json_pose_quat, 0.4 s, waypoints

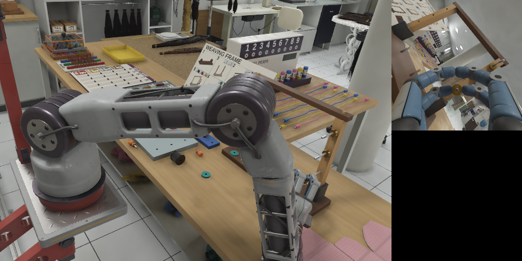R 779 -318 131, 78 54 31, 0 -50 87, 0, tips 19 -8 130, 18 5 130, -18 16 130, -18 -16 130. Base. Camera 120 -678 648, 54 67 -51, 81 -59 8
{"arm": {"position": [0.779, -0.318, 0.131], "rotation": [0.216, 0.374, 0.453, 0.780], "gripper": 0.000, "thumb": [0.019, -0.008, 0.130], "index": [0.018, 0.005, 0.130], "middle": [-0.018, 0.016, 0.130], "ring": [-0.018, -0.016, 0.130]}, "base": [0.000, 0.000, 0.000]}

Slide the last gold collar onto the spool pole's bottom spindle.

{"arm": {"position": [0.798, -0.318, 0.130], "rotation": [0.217, 0.375, 0.452, 0.780], "index": [0.018, 0.002, 0.129], "middle": [-0.018, 0.015, 0.130], "ring": [-0.018, -0.015, 0.130]}}
